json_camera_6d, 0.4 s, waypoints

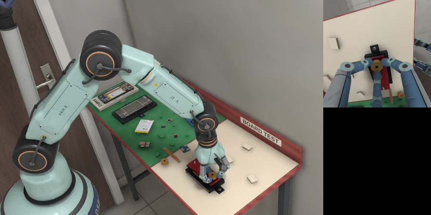R 169 225 1176, 18 79 59, -97 5 22, 25, tips 0 -21 147, 17 10 146, -18 10 147. Base. Camera 959, -18 -79 -59
{"arm": {"position": [0.169, 0.225, 1.176], "rotation": [-0.139, 0.616, -0.775, -0.974, 0.055, 0.218], "gripper": 0.025, "thumb": [0.000, -0.021, 0.147], "index": [0.017, 0.010, 0.146], "middle": [-0.018, 0.010, 0.147]}, "base": [0.000, 0.000, 0.000]}

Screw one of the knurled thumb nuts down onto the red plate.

{"arm": {"position": [0.169, 0.225, 1.176], "rotation": [-0.551, 0.578, -0.602, -0.816, -0.220, 0.535], "gripper": 0.007, "thumb": [0.000, -0.014, 0.143], "index": [0.009, 0.005, 0.142], "middle": [-0.007, 0.004, 0.142]}, "base": [0.000, 0.000, 0.000]}
